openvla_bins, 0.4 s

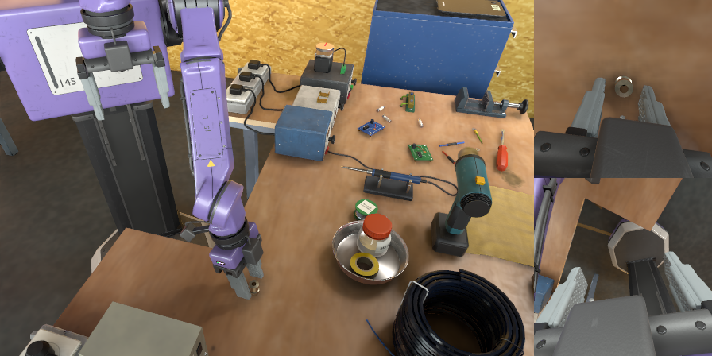R -222 -122 635, 0 75 66, -94 24 -26, 94. L -34 204 757, 22 80 56, -45 59 -67, 42. Camera 680, 0 -75 -66

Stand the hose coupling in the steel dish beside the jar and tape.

128 128 128 128 128 128 255 129 122 123 128 128 128 0
